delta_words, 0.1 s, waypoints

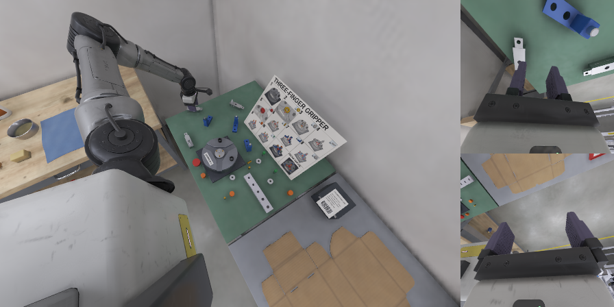R 288 221 -389, 0 100 0, 34 0 -94, 94. L -205 676 593, 0 100 -1, -11 -1 -99, 38. Base. Head 70 66. Camera 767, 0 91 41, 100 0 0

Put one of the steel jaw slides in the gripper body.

R right 0 L left 15 down 15 away 30 ccw 1 B500500499
